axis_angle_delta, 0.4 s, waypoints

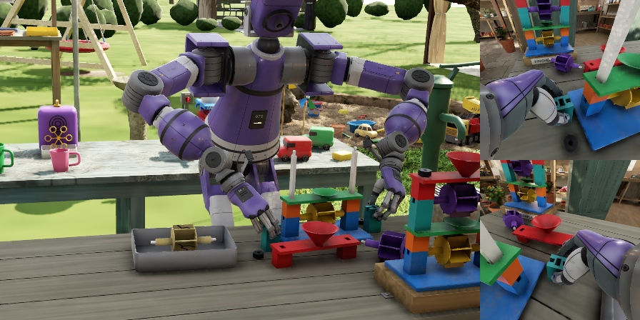R 574 -154 54, -3 50 -87, 100 7 0, 27, tips 15 25 125, 24 67 126, 6 67 126, -10 40 66. L 514 178 53, 3 -50 -86, -100 -5 0, 28, tips 15 -24 125, 24 -66 125, 7 -66 125, -10 -40 66. Base. Camera 2097 -772 665, -91 32 -25, 32 95 4

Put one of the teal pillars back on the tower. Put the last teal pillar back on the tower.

right position: 0.0 0.0 0.7; gripper: 1.0; thumb: 0.2 2.3 -0.7; index: -0.2 -1.2 -0.4; middle: -0.1 -1.2 -0.5; ring: 0.0 0.0 -0.5
left position: 0.0 0.0 0.6; gripper: 1.0; thumb: 0.2 -2.4 -0.6; index: -0.2 1.1 -0.3; middle: -0.1 0.8 -0.3; ring: 0.0 0.0 -0.5
base: 0.0 0.0 0.0
